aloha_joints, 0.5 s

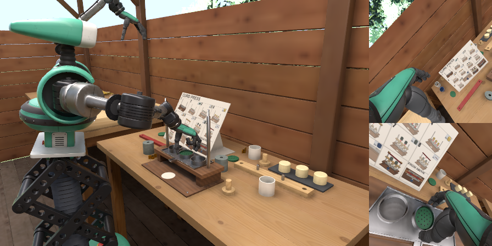R joints 93 59 -103 123 -137 63 -105, 485 -155 103, 0 0 -100, 100 6 0, 70, tips 15 4 125, 24 89 126, 6 89 125, -10 41 61, -21 40 55. L joints 18 127 36 96 123 -89 25, 380 309 587, 0 0 -100, -100 0 0, 96, tips 15 12 123, 21 -106 124, 4 -106 125, -13 -107 122, -28 -104 102. Torso joints 237. Base. Camera 89 -1187 553, 34 90 -28, 93 -36 -3
[0.310, 2.221, 0.620, 1.670, 2.146, -1.562, 0.444, 1.00, 0.015, 0.012, 0.123, 0.021, -0.106, 0.124, 0.004, -0.106, 0.125, -0.013, -0.107, 0.122, -0.028, -0.104, 0.102, 1.626, 1.024, -1.791, 2.143, -2.399, 1.106, -1.831, 0.73, 0.015, 0.004, 0.125, 0.024, 0.089, 0.126, 0.006, 0.089, 0.125, -0.010, 0.041, 0.061, -0.021, 0.040, 0.055, 0.237, 0.000, 0.000, 0.000]

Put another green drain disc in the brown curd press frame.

[0.311, 2.221, 0.620, 1.669, 2.146, -1.563, 0.443, 1.00, 0.015, 0.012, 0.123, 0.021, -0.106, 0.124, 0.004, -0.106, 0.125, -0.013, -0.107, 0.122, -0.028, -0.104, 0.102, 1.674, 1.024, -1.804, 2.144, -2.359, 1.109, -1.843, 0.73, 0.015, 0.004, 0.125, 0.024, 0.090, 0.126, 0.006, 0.089, 0.125, -0.010, 0.041, 0.066, -0.022, 0.039, 0.059, 0.237, 0.000, 0.000, 0.000]
